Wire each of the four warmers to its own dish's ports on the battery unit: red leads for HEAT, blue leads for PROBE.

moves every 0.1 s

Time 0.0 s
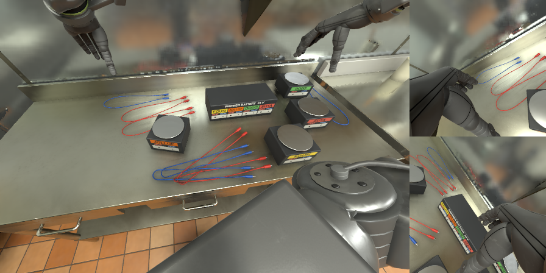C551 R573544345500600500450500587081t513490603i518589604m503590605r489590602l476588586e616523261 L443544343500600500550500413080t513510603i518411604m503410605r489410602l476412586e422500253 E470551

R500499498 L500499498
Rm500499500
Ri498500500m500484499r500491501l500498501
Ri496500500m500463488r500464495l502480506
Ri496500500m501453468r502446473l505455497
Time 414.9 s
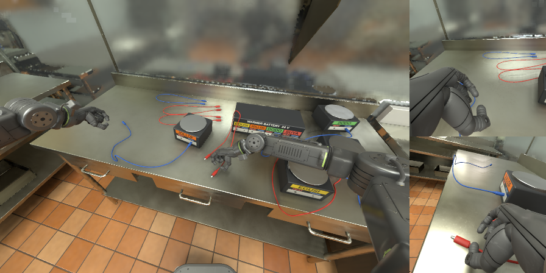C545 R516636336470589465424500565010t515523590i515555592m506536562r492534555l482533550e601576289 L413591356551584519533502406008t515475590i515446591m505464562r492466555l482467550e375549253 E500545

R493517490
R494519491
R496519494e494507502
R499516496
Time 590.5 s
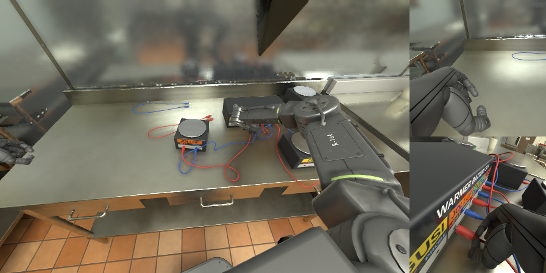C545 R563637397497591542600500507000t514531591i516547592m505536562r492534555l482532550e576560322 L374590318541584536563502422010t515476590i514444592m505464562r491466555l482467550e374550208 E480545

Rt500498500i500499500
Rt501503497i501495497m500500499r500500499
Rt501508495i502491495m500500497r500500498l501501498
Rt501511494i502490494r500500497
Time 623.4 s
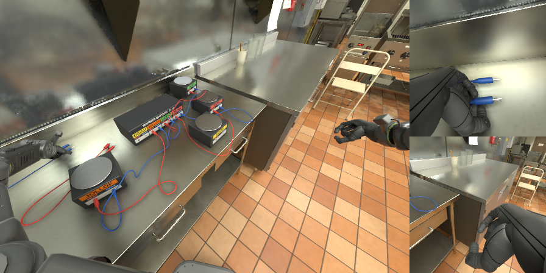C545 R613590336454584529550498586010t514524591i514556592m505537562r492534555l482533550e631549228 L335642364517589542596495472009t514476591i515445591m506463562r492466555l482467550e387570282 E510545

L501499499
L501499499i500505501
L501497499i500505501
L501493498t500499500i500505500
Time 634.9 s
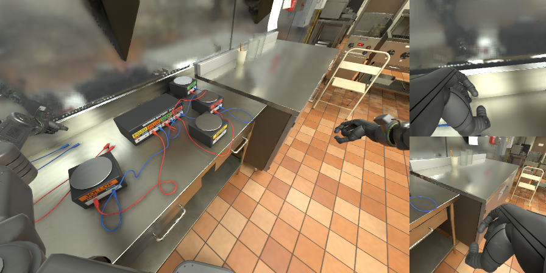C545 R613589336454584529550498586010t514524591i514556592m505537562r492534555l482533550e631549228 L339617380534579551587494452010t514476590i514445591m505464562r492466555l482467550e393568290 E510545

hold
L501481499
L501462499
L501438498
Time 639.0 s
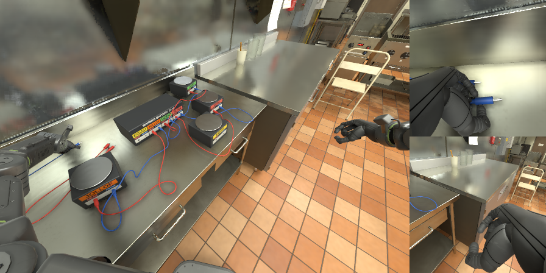C545 R613590336454584529550498586010t514524591i514556592m505537562r492534555l482533550e631549228 L340642372514589543597495478009t514476590i515445591m505464562r492466555l482467550e391573287 E510545

Li500500501
hold
hold
hold
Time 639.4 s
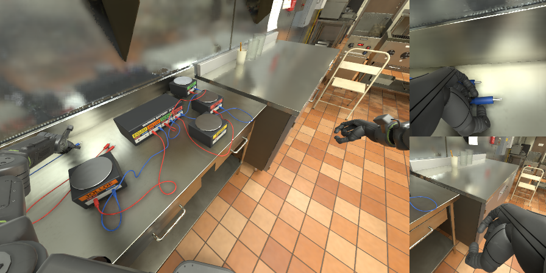C545 R613590336454584529550498586010t514524591i514556592m505537562r492534555l482533550e631549228 L340642372514589543597495478009t514476590i515445591m505464562r492466555l482467550e391573287 E510545

L501500499t500495500i500504501
hold
Li500504501
L501499499i500505500
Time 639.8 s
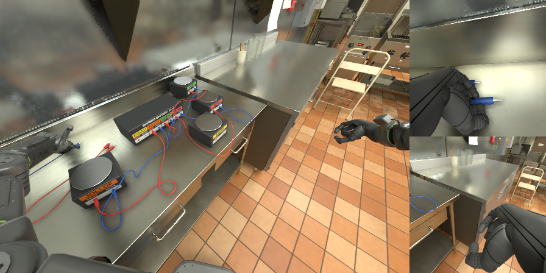C545 R613590336454584529550498586010t514524591i514556592m505537562r492534555l482533550e631549228 L340642372514589543597495478003t514472590i515448591m505464562r492466555l482467550e391573287 E510545

L501497499
L501493499t500502499i500502499
L500487499t501496498i501505498m500500498r500500498l501500498
L500479498t501494497i501506497m500500497e491485494
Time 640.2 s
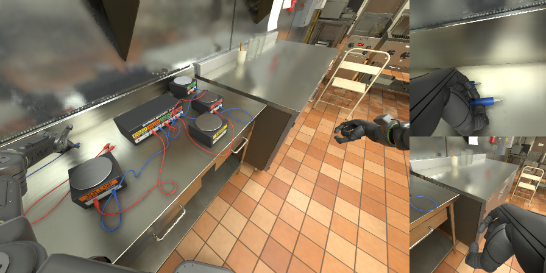C545 R613590336454584529550498586010t514524591i514556592m505537562r492534555l482533550e631549228 L340641371514589543597495478003t514473590i515451591m505464562r492466555l482467550e390571286 E510545

L501472498t501496499i501503499r500500497e489481491
L500469498i500503499m500500497l500500498e490479489
L501476498r500500498l500500498
Lm500500497r500500498l500500498
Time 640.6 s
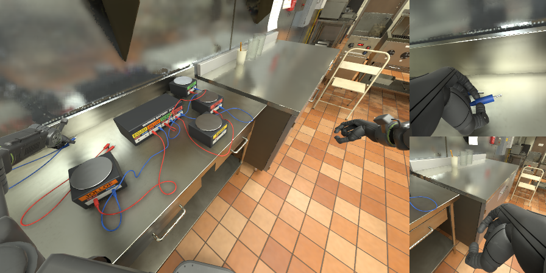C545 R613589336454584529550498586010t514524591i514556592m505537562r492534555l482533550e631549228 L340632372514589543598495478001t515472590i515452591m505463558r492466552l482467547e387565283 E510545

Lt500496499i501504499r500500498l500500498
hold
Lm500499498r500499498l500499498
hold
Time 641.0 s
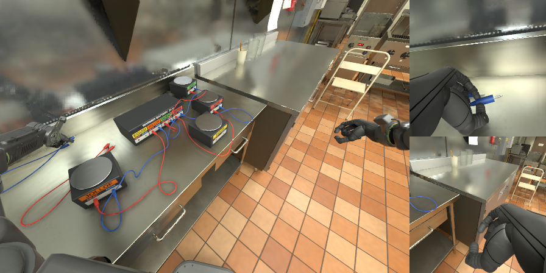C545 R613590336454584529550498586010t514524591i514556592m505537562r492534555l482533550e631549228 L340631371514589543597495478001t515472591i516452592m505463556r492466550l482466545e387565283 E510545

L501495499
L501476499
L500454499
L500435498
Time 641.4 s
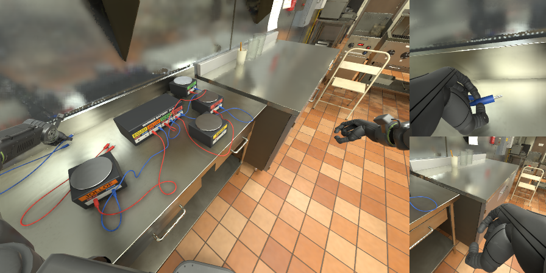C545 R613590336454584529550498586010t514524591i514556592m505537562r492534555l482533550e631549228 L340626371514589543597495478002t515472591i516452592m505462555r492465549l482466544e385562280 E510545

L501426498t500495498i500504498r499499499
L501429498t500494497i500505497m500500499l500500499
L501439498t501494497i501506497
L500459499t501493496i501507496m500500499r500499499l500499499
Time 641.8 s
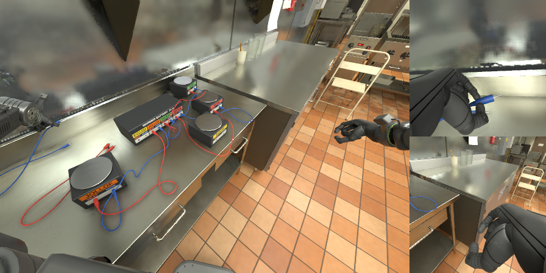C545 R613589336454584529550498586010t514524591i514556592m505537562r492534555l482533550e631549228 L340606372514589543598495478001t515471591i515453592m505462554r491465548l482466544e382556276 E510545

L500478499t501492496m500500499
Lt501491496i502508496
Lt500494497i501505497r500500499
Lt500497498i501503498
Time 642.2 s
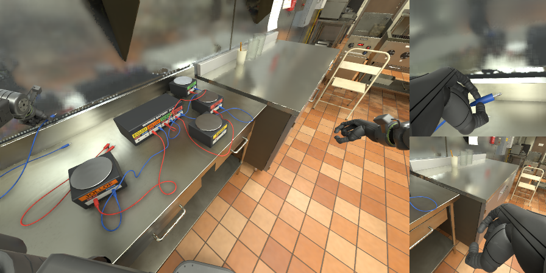C545 R613590336454584529550498586010t514524591i514556592m505537562r492534555l482533550e631549228 L340599371514589543597495478001t515471590i516453591m505462553r491464547l482465543e382555275 E510545

Lr500501500l500501500
Lm500500501r500500501 B499500501
Ll501501501 B494500510
B484501527
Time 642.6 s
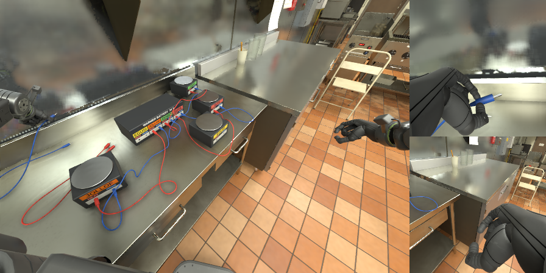C545 R613590336454584529550498586010t514524591i514556592m505537562r492534555l482533550e631549227 L340599371514589543597495478001t515472590i516453591m505463554r492464548l482466543e381555274 E510545

B473501545
B465500557
B462500561
B464501557
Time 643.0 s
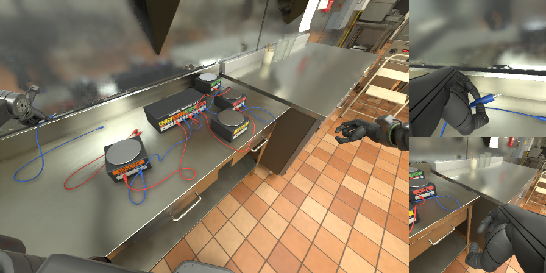C545 R613589335454584529550498586010t514524591i514556592m505537562r492534555l482533550e631549227 L340599370514589543597495478001t515472590i516453591m505462554r492464548l482466544e380555269 E510545

B471501546
B482500530
Li500503499
hold
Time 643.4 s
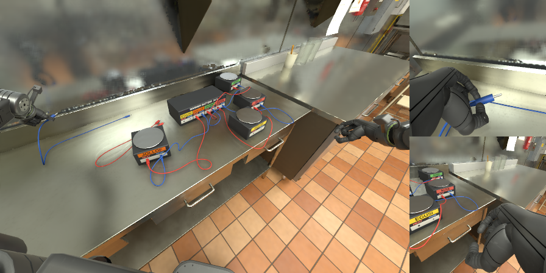C545 R614589337454584529550498586010t514524591i514556592m505537562r492534555l482533550e632549230 L341599372515589544597495478001t515472590i516453591m505462554r492464548l482466544e383555277 E510545

hold
hold
hold
Lm500500501
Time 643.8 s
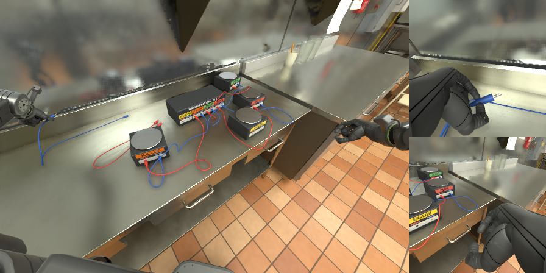C545 R613590336454584529550498586010t514524591i514556592m505537562r492534555l482533550e631549227 L340599371514589543597495478001t515472590i516452592m505462554r492464548l482466544e381555274 E510545

hold
hold
hold
hold
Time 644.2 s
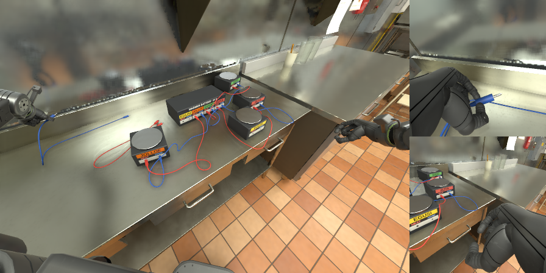C545 R613590336454584529550498586010t514524591i514556592m505537562r492534555l482533550e631549228 L340599372514589543597495478001t515472590i516452592m505463555r492464548l482466544e382555275 E510545

hold
L503486493507499499500
L506473488515499499500
L510457482525498498500
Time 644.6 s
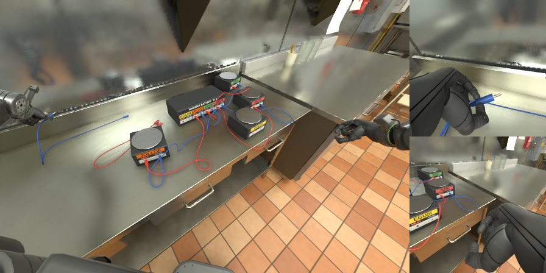C545 R613590336454584529550498586010t514524591i514556592m505537562r492534555l482533550e631549228 L341596370514586548598496479001t515472590i516452592m505463555r492464548l482466544e380555271 E510545

L512445477531497497500t501495498i501505497
L514437474535496497500t501494498m500500499
L515433473536496497500i501506497m500500498r500500499l500499499
L516432473535495498500t500493497i501507497
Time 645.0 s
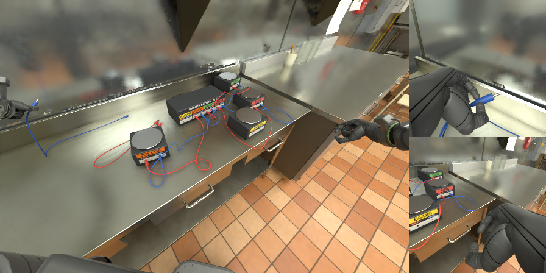C545 R613589336454584529550498586010t514524591i514556592m505537562r492534555l482533550e631549228 L344580365514568572598500482001t515471590i516453591m505462554r492464548l482466544e375555253 E510545

Re500499501 L516431474535495498500t500492496i501507496e497509457
L515430474534495499500i502508496
L515430475534494499500t501491496
L514430475534494500500
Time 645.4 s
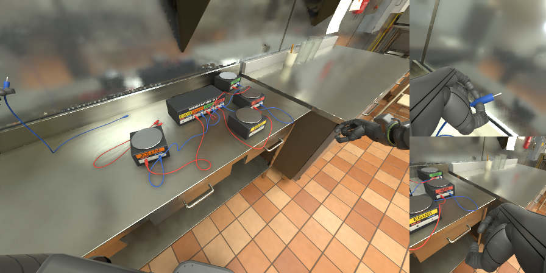C545 R613589336454584529550498586010t514524591i514556592m505537562r492534555l482533550e631549228 L349554357509533594599504489001t515471590i517453591m505463553r492464548l482465543e374557240 E510545

L514430476534494501500
L513430477535494502500
L513430477535494502500
L513429477531495502500
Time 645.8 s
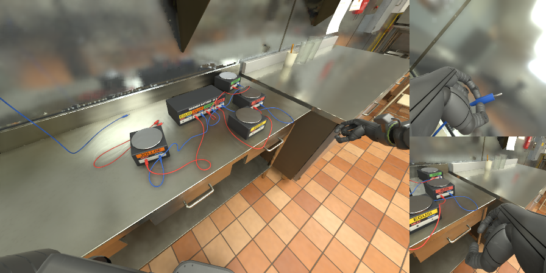C545 R613589336454584529550498586010t514524591i514556592m505537562r492534555l482533550e631549228 L353532351502498600600507499001t515471591i518453591m505463553r492464548l482465543e374561237 E510545

L513427477527496502500
L512424477519497502500
L512422477512498502500e499494519
L512420476507499501500
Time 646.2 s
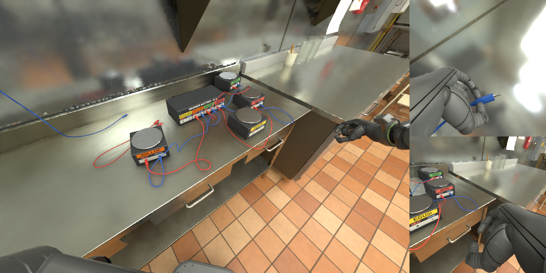C545 R613589336454584529550498586010t514524591i514556592m505537562r492534555l482533550e631549228 L356508344498475597600509504001t515471591i518453591m505463553r492464548l482465543e374561240 E510545

L512420476505501500500
L512420477506502500500
L512420478508504500500
L511420479509504500500
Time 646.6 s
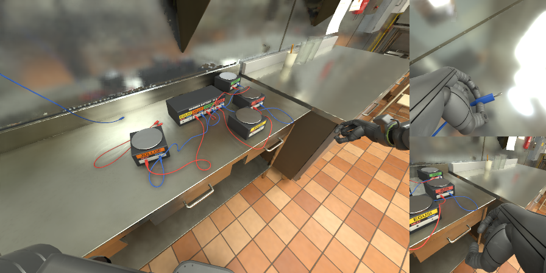C545 R613590336454584529550498586010t514524591i514556592m505537562r492534555l482533550e631549228 L360483337500469595600508503001t515471591i518453591m505463553r492464548l482465543e374556249 E510545

L510420480511505499500
L510420481512506499500
L509420482513506499500
L509420484513506499500
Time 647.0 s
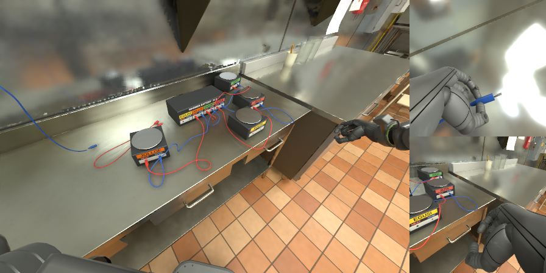C545 R613590336454584529550498586010t514524591i514556592m505537562r492534555l482533550e631549228 L363457331505458591600507498001t515471591i518453591m505463553r492464548l482465543e377546261 E510545

L508419484512506499500e522452537
L508419486511505499500e527445533
L507419486510504499500e533440528
L506423488509503499500t502491495e536438520
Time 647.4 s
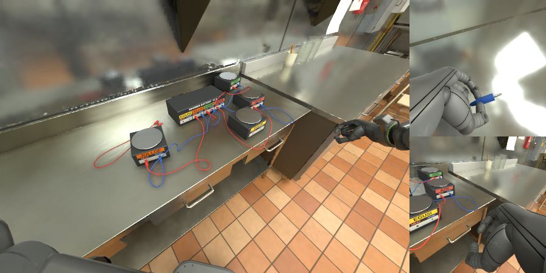C545 R613590336454584529550498586010t514524591i514556592m505537562r492534555l482533550e631549228 L365435327510449586599507492001t515471591i518453591m505463553r492464548l482465543e385530273 E510545

L505430490
L504443493505501500500
L503456494
L502472496
